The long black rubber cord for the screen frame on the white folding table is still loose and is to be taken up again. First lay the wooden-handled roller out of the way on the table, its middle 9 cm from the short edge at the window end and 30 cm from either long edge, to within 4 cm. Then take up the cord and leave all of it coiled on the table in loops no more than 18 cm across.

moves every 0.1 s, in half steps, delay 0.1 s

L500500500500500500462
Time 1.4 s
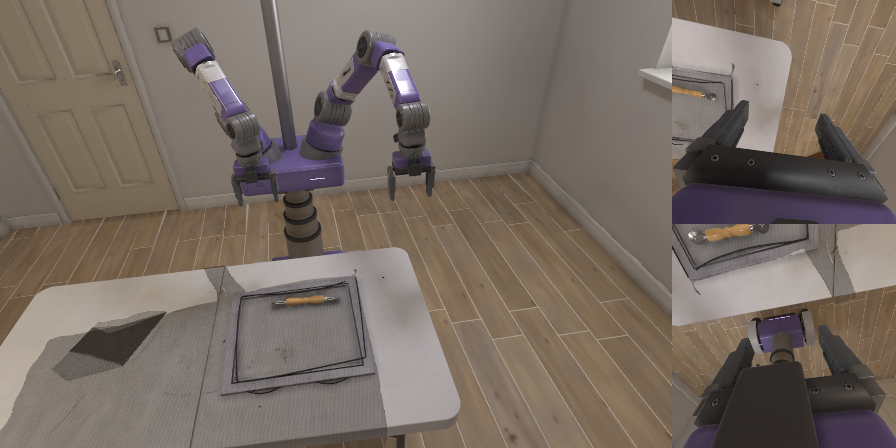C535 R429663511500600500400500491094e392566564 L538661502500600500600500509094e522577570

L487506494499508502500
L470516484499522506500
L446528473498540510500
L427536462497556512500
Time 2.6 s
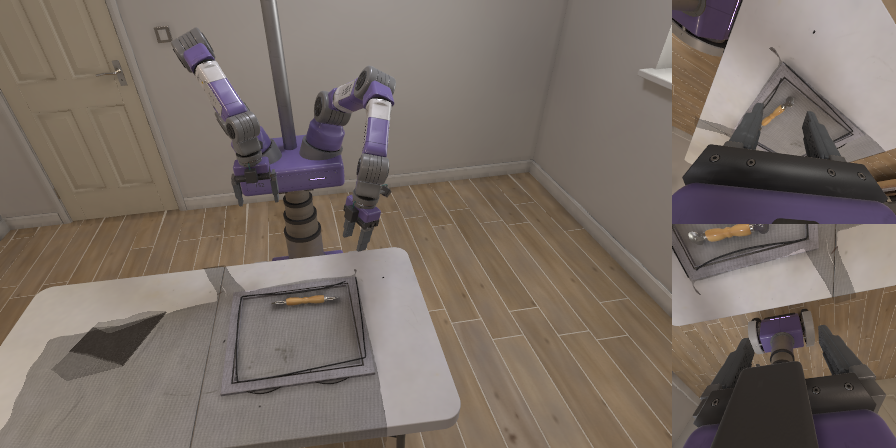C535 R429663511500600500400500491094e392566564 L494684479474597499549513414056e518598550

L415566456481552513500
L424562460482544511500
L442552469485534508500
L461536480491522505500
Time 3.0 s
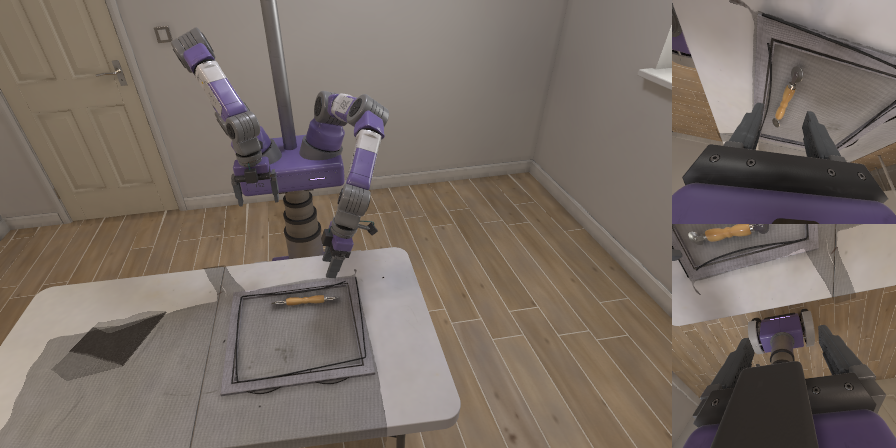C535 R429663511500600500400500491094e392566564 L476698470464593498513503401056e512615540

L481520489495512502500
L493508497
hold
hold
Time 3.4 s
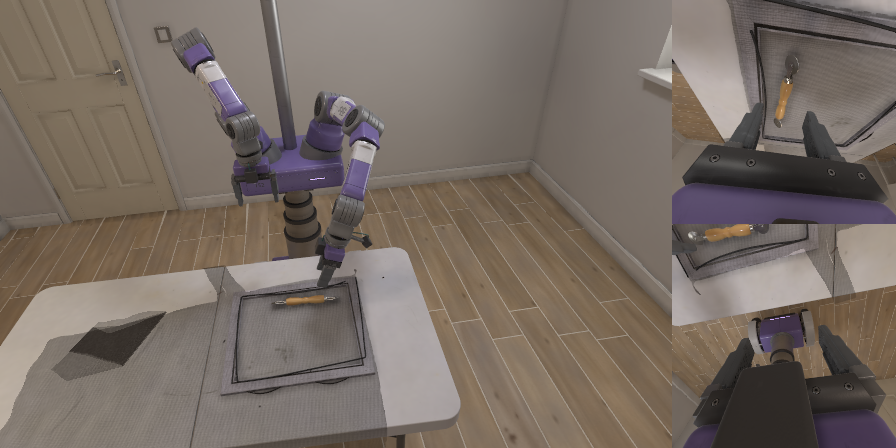C535 R429663511500600500400500491094e392566564 L472702468463593498505500400056e509621538

L500502500500500500482
L492520498
L484542497
L477558498500502500500
L475564497
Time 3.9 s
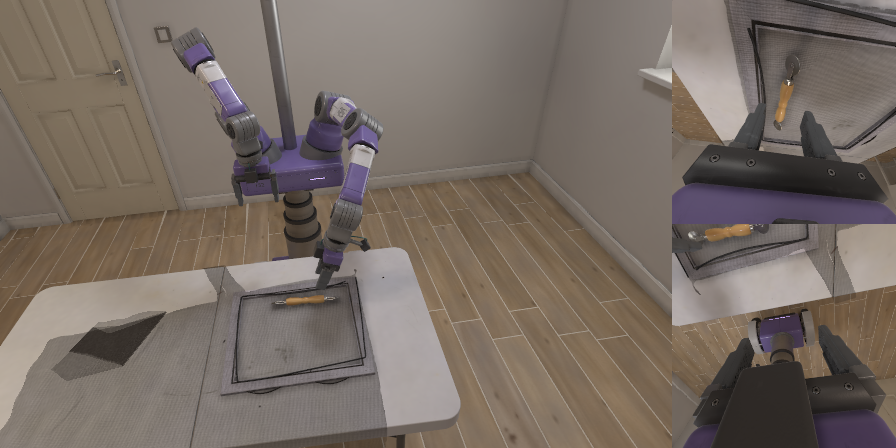C535 R429663511500600500400500491094e392566564 L471707468463593499504500400042e507624537

L477560498
L481550498
L483540499
L487532499500500500472
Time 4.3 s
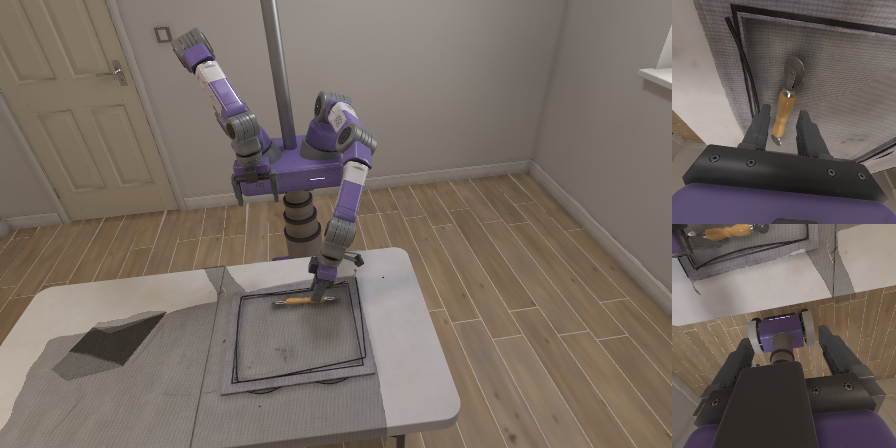C535 R429663511500600500400500491094e392566564 L465720468463593499504500400038e502636535

L492518498
hold
L500500500
hold
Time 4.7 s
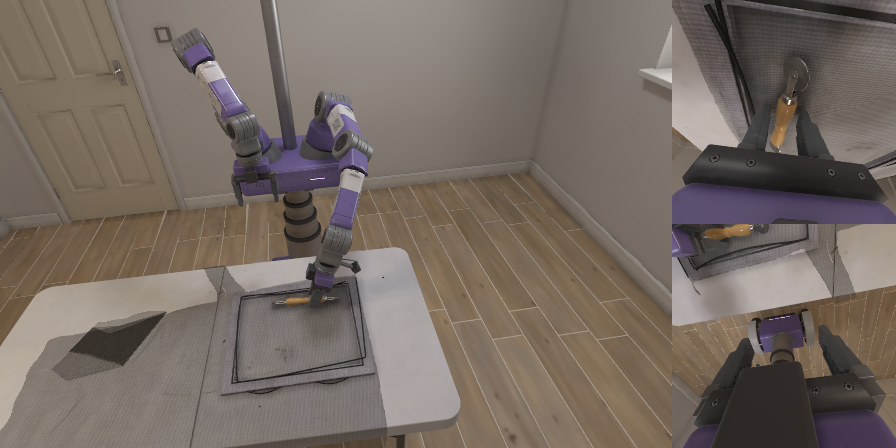C535 R429663511500600500400500491094e392566564 L464724467463593499504500400033e500638535

hold
hold
hold
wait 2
L500494500485500500500
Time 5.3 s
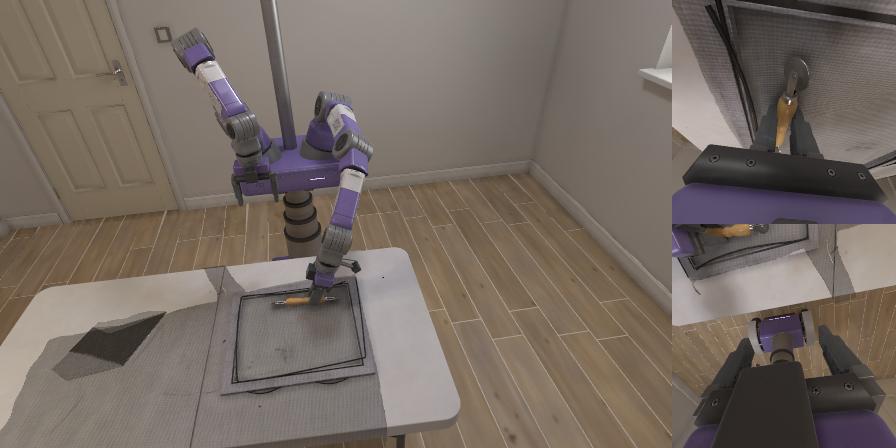C535 R429663511500600500400500491094e392566564 L464724467463593499504500400022e500638535

L501488498470500499500
L503482499463500498500
L500482500461500499500
L498478499461500499500
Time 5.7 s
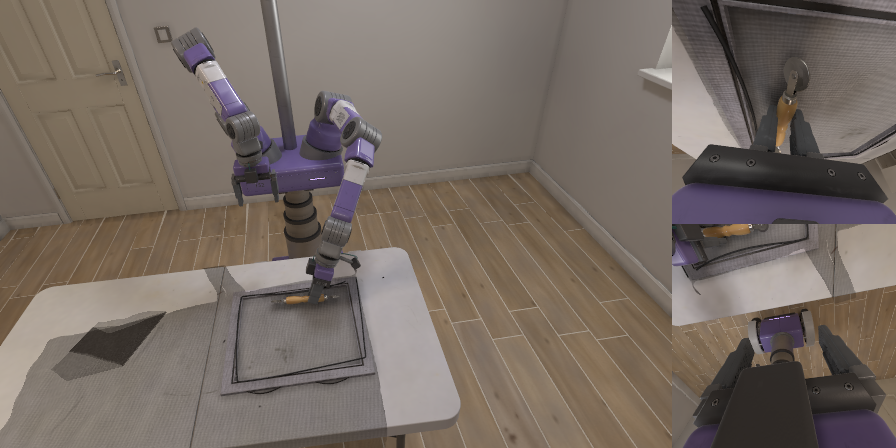C535 R429663511500600500400500491094e392566564 L464721467464591479504478402022e510624538

L500474500465500499500
L497468501478502499500
L498468499491502500500
L501480498
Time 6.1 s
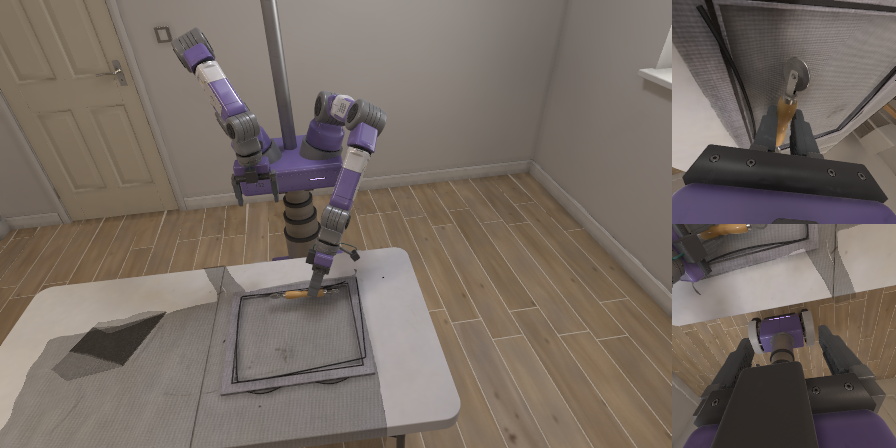C535 R429663511500600500400500491094e392566564 L464715467464584460503458409022e511615540

L500494500
hold
hold
L522494495505486504500
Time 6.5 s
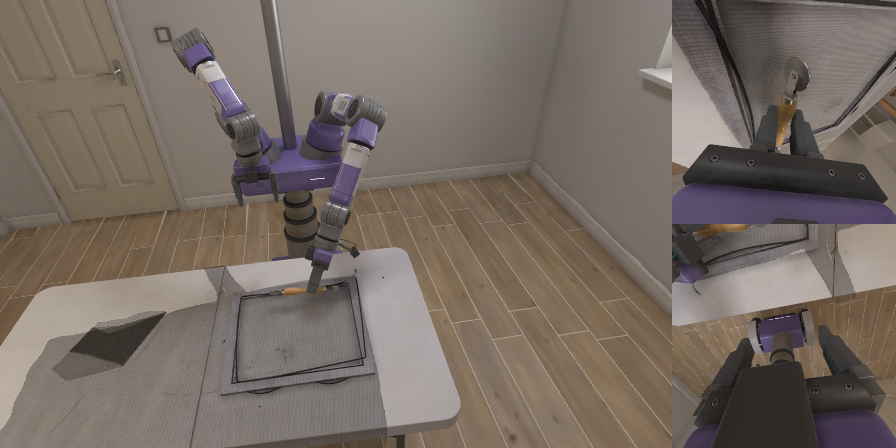C535 R429663511500600500400500491094e392566564 L464714467464584460503458409022e511614540

L547490489512470508500
L572486483518454513500
L586486481522442515500
L593490479523436513500
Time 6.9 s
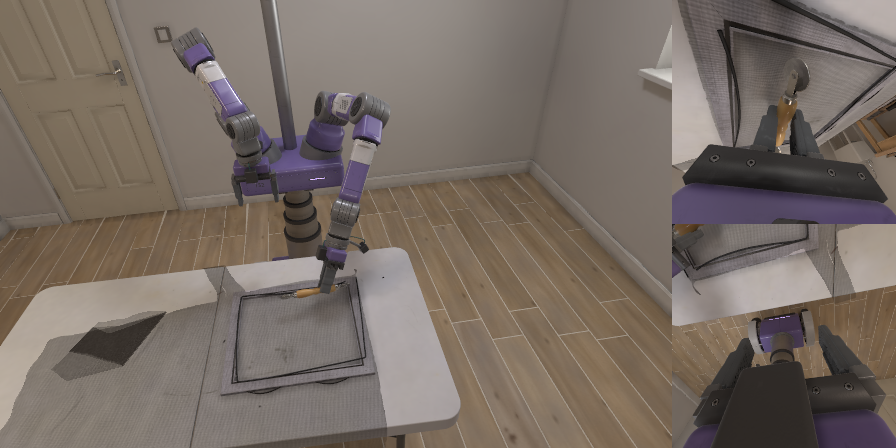C535 R429663511500600500400500491094e392566564 L475711464468586460530469410022e514613541

L592494479521434512500
L586500481519432511500
L584504482517432510500
L582508481515432509500
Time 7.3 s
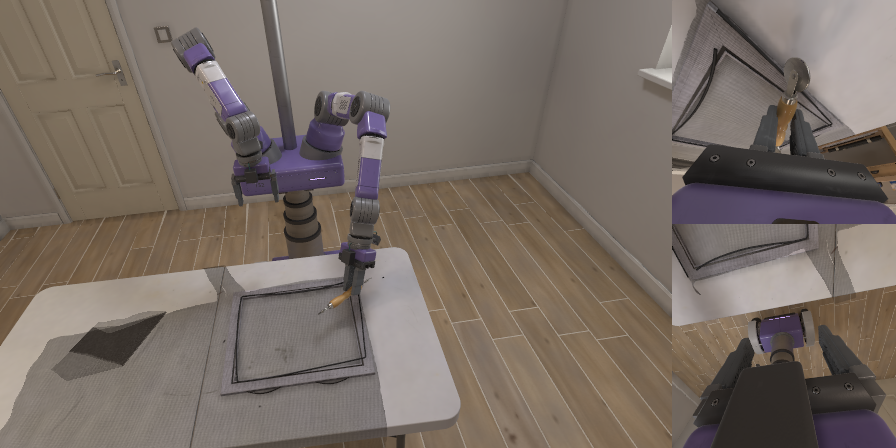C535 R429663511500600500400500491094e392566564 L495711460481590460573486433022e514612542

L582508481511430510500
L582506481509430509500
L581508482507432508500
L572514483504438506500
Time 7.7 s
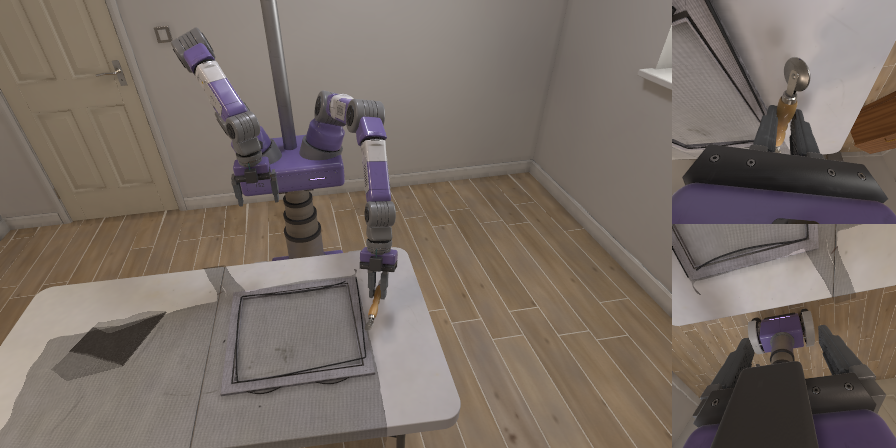C535 R429663511500600500400500491094e392566564 L515713455496593462599498484022e510617539

L560524486500448504500
L535536492499470502500
L512544499500490500500
L502540501500498500500
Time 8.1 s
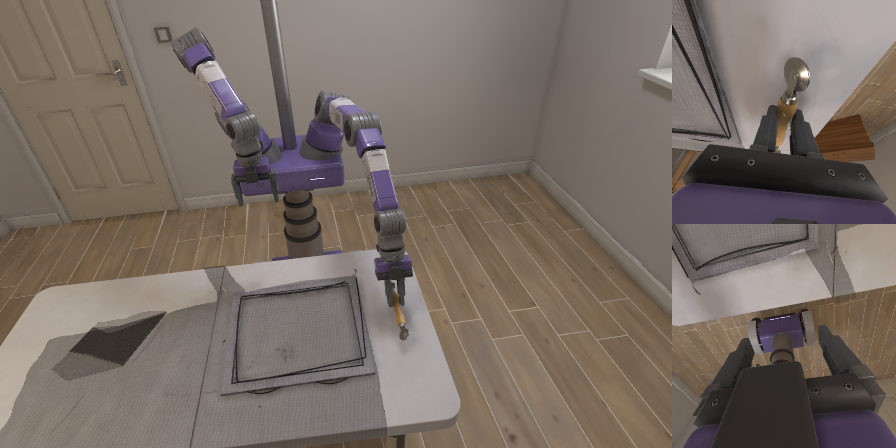C535 R429663511500600500400500491094e392566564 L523719453504593463600500509022e508623537

L502528501500500500516
L500512500
hold
hold
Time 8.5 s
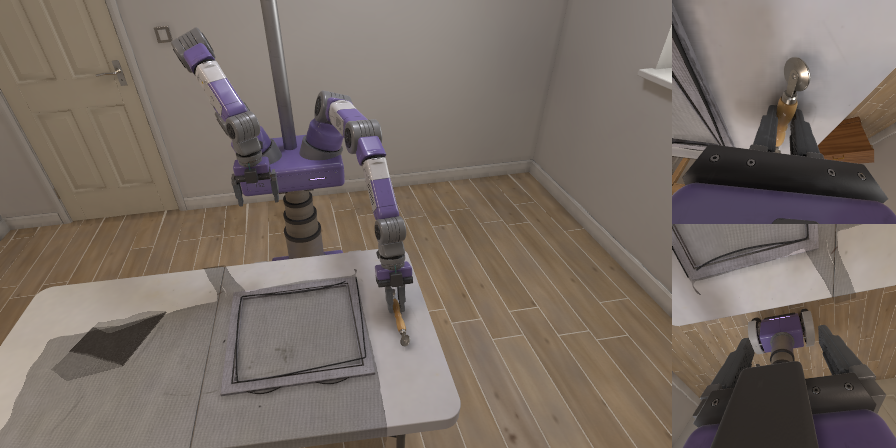C535 R429663511500600500400500491094e392566564 L524724453504593463600500509032e508629537

L500500500
hold
hold
hold
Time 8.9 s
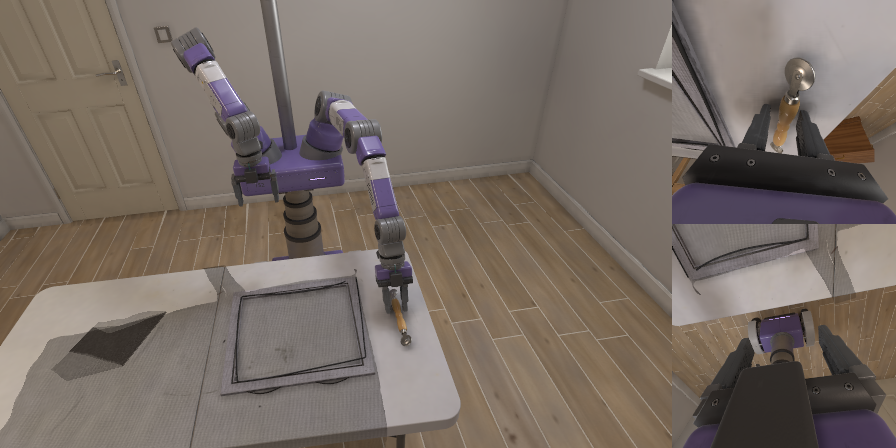C535 R429663511500600500400500491094e392566564 L524724453504593463600500509038e508629537

L498480508
L496458518499496502480
L487440527501484507500
L474438537507468514500
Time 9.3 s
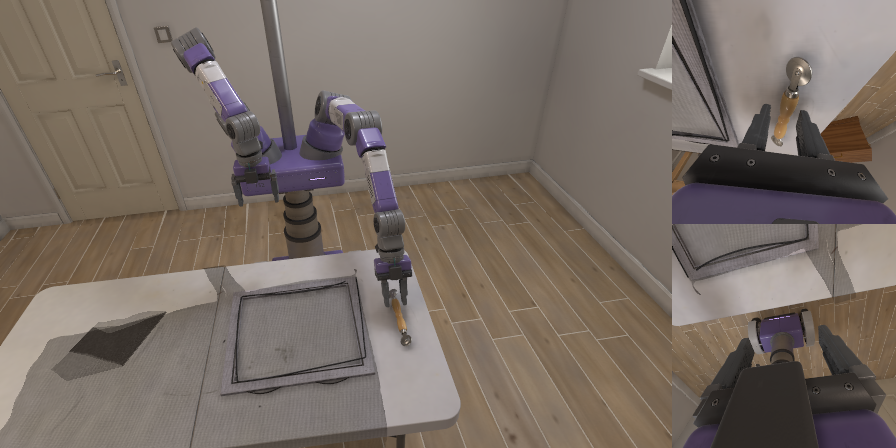C535 R429663511500600500400500491094e392566564 L523718456504593463599501512038e508622537

L461448537511452518500
L455460536512440521500
L451468535512434521500
L451470535514432522500
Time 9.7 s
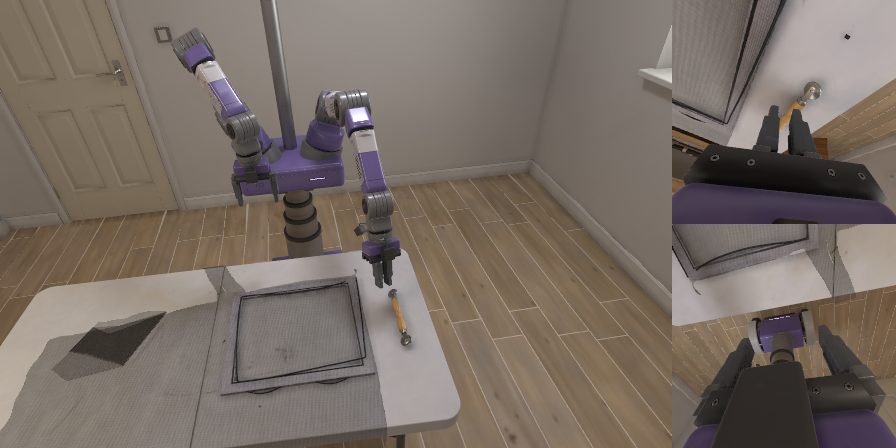C535 R429663511500600500400500491094e392566564 L514707464503596471587512548018e502607540

L453476535513430519500
L453482535514430517500
L451488535513432515500
L452492533514432513500
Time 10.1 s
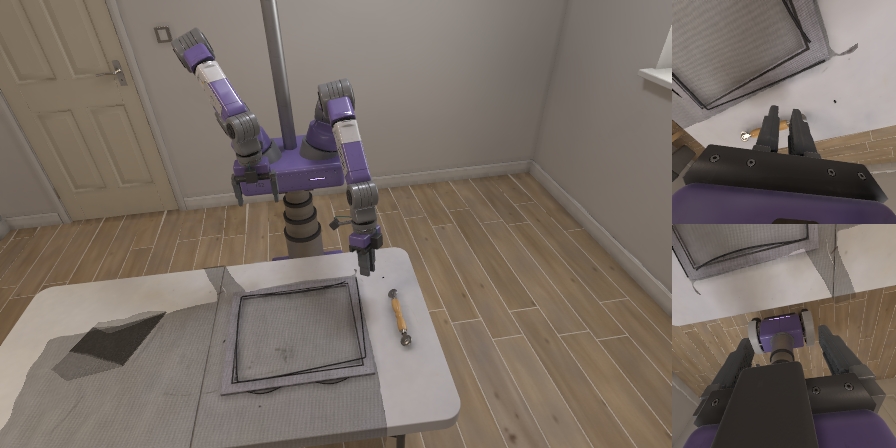C535 R429663511500600500400500491094e392566564 L504702472502598482548515586018e491600541

L451500535515430511500
L451504535514430509500
L454508534515432507500
L456508533514436504500
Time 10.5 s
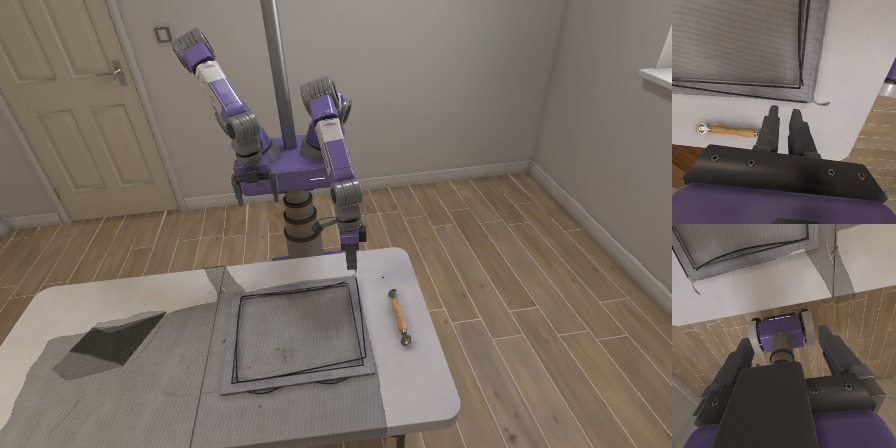C535 R429663511500600500400500491094e392566564 L493702479501600493498507600018e480599542

L466506526510448502500
L477504516508464502500
L490502508
L497500503502496501500
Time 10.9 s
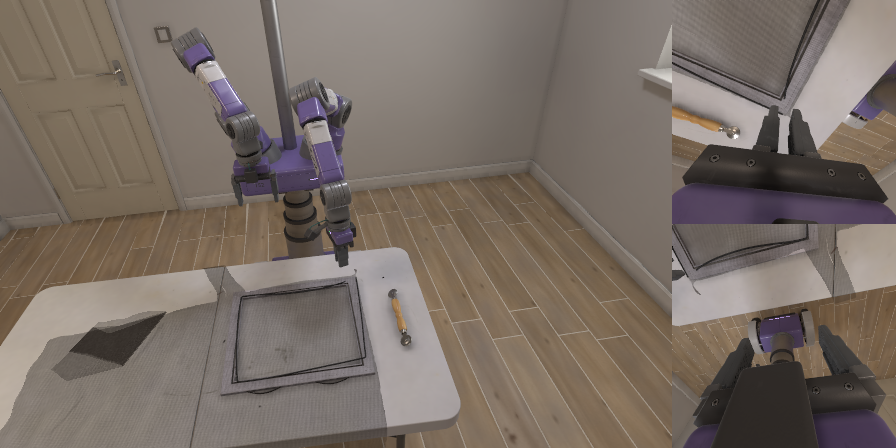C535 R429663511500600500400500491094e392566564 L487703484500600500464500593018e471600542

hold
hold
L500522500500496500500
L503546499500494500500
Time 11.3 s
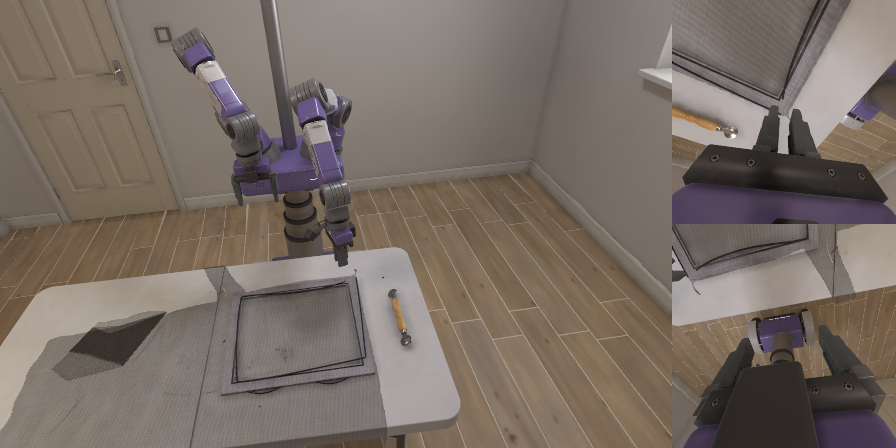C535 R429663511500600500400500491094e392566564 L487703484500600500463500593018e471600542

L504562500500492500500
L504564500498492499500
L500560500500494500500
L500550500
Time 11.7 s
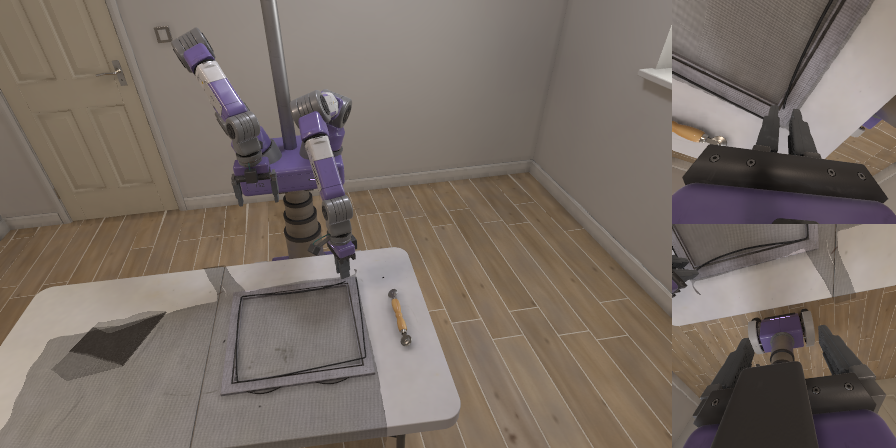C535 R429663511500600500400500491094e392566564 L487718484500600500458500591018e472610538

L500534500
L502522501498500499482
L500510500
hold
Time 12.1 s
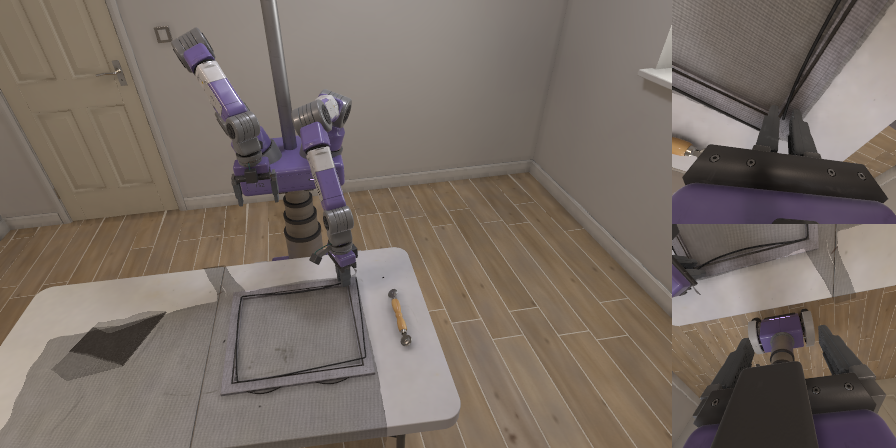C535 R429663511500600500400500491094e392566564 L487723484500600500457500590008e472614537

hold
hold
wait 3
L503476499500506500500
L506446496500512500500
